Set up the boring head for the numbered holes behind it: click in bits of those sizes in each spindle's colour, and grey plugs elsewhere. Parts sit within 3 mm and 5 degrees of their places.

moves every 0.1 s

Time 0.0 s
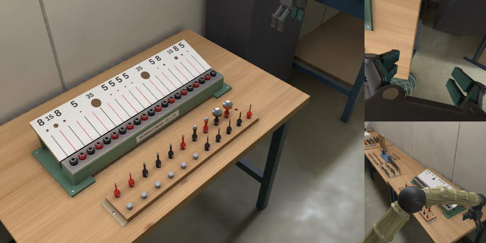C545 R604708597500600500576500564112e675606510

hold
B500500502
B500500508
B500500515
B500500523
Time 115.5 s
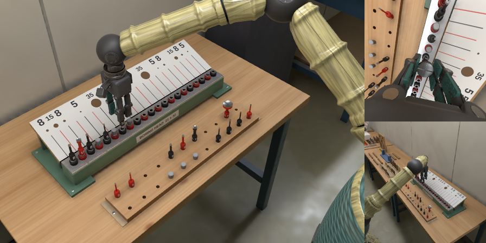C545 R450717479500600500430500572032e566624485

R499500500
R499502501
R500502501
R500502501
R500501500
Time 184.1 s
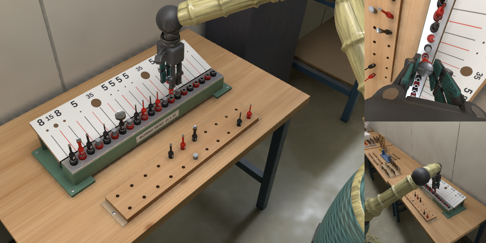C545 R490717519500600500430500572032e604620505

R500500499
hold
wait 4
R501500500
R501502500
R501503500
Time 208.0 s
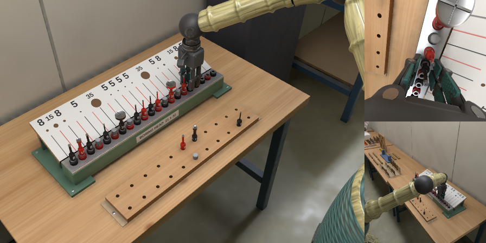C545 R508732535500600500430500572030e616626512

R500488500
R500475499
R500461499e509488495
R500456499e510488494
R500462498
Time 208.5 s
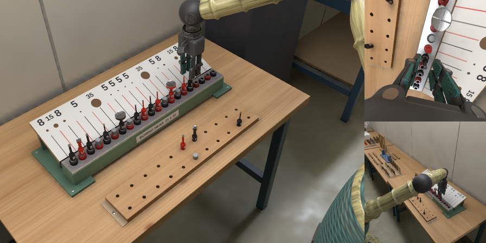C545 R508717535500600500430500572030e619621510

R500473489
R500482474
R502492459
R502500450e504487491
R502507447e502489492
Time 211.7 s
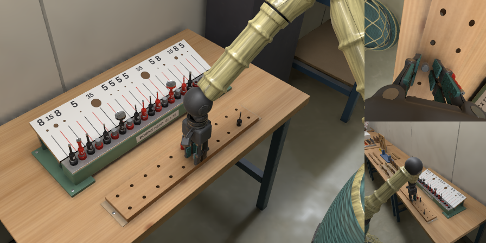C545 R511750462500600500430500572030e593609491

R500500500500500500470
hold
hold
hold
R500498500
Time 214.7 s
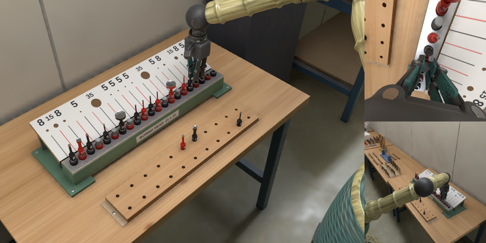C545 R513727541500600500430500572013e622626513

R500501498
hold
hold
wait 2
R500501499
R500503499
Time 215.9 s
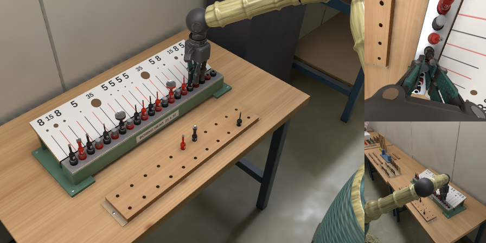C545 R513731541500600500430500572013e621627513

R500506500
R500506500
R500506499
R500508499
R500511500
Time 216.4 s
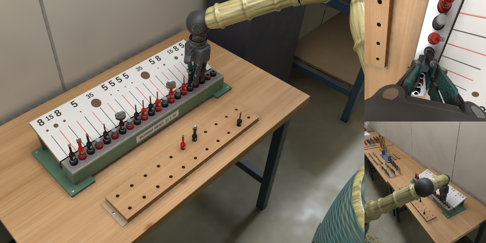C545 R513732541500600500430500572013e621627514

R500513500
R500516500
R500518500
R499501501500500500500
R500501500
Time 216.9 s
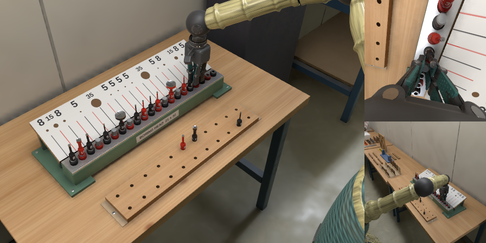C545 R513732541500600500430500572013e621627513

hold
R499501500500500500500
hold
hold
R500499499
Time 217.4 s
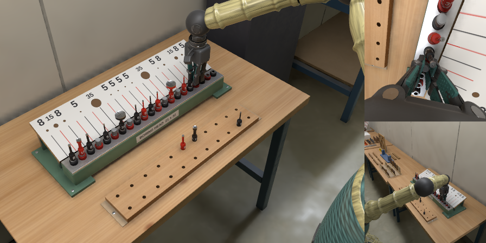C545 R513732541500600500430500572013e620627513

R500498499
hold
hold
R500497499500500500517
hold
hold
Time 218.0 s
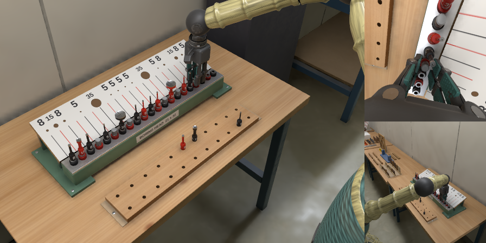C545 R513731541500600500430500572031e621626513

hold
R500497500
R500489500
R500476499
R500462499e508489495
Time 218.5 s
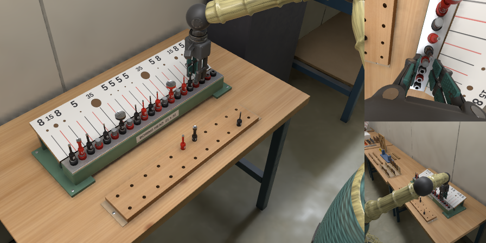C545 R513724541500600500430500572030e622624512

R499454498e510487493
R500454497e508486492
R499461488
R498470473
R498482460
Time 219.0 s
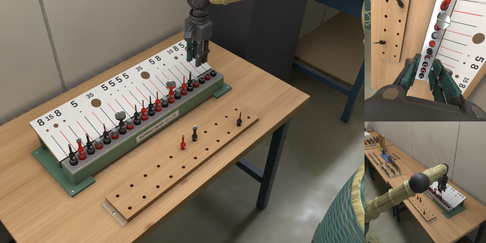C545 R513704533500600500430500572030e626616507

R498493452
R498504448e500489491
R498511448
R498515450
R497518450
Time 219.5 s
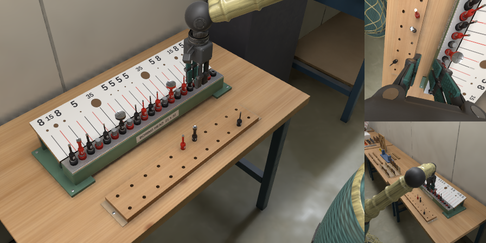C545 R512708506500600501431499572030e625609501

R497523452e487495494
R498528454
R498533460
R498538466
R499543476
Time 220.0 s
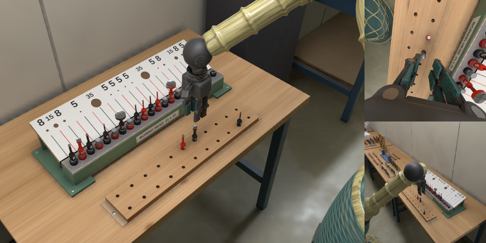C545 R511726484500600501430500572030e615606497

R500547489e478514507
R500545498
R500539500
R500528499
R500517499
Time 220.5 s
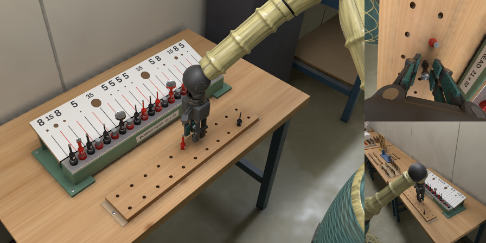C545 R511746483500600500430500572030e604613499

R500509500
hold
hold
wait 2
R500500500
hold
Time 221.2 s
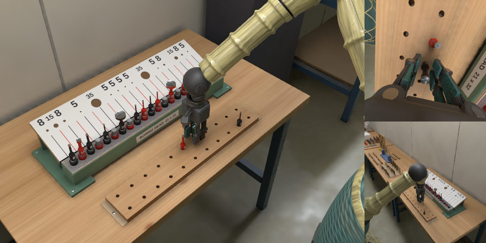C545 R511748483500600500430500572030e603613500

R500501500
R500504500
R500506500
R500505499
R500503499
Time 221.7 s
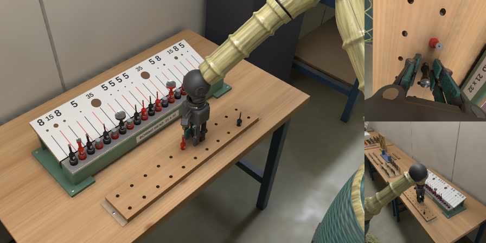C545 R511750483500600500430500572030e601614500

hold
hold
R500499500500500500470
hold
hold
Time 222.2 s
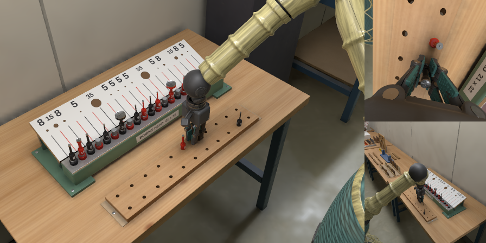C545 R511750483500600500430500572014e601614500

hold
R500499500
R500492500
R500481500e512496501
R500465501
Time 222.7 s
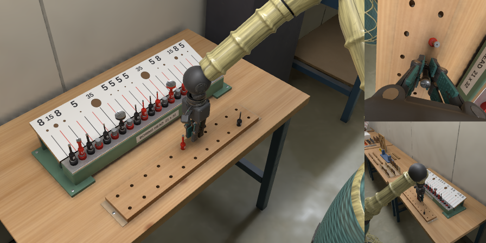C545 R511745483500600500430500572014e604613500

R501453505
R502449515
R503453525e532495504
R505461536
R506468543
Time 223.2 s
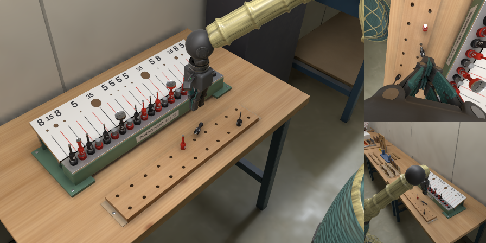C545 R513720496500600500431500572000e619609500

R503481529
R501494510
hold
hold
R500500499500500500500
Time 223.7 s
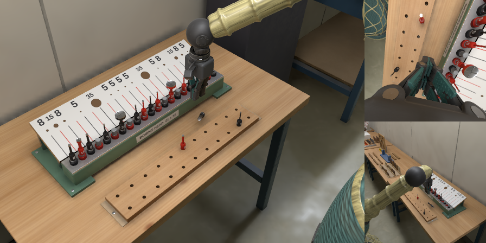C545 R513717501500600500430500572000e623609501

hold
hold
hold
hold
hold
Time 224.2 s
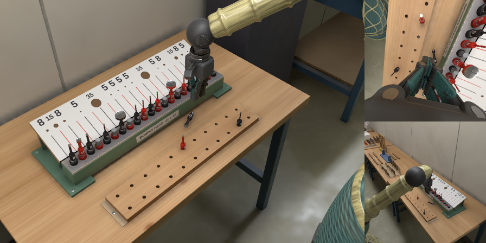C545 R513717501500600500430500572000e623609501

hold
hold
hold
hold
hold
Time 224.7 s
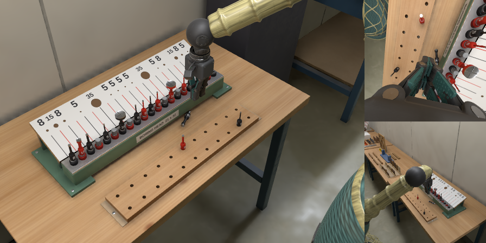C545 R513717501500600500430500572000e623609501

R500496500500503500524
R500492500500506500500
R499491499500511500500
R498491499499516500500
R497493499499518500500
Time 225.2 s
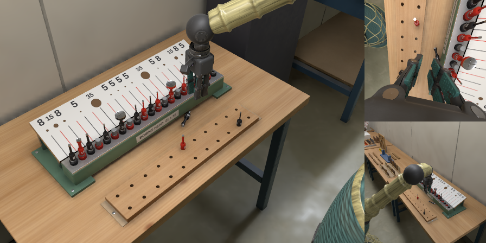C545 R513713501500600499446501584024e623606499

R497496499499519500500
R497498499499519500500e496494494
R497499499499519501500
R497500500499519501500
R497501500499520500500
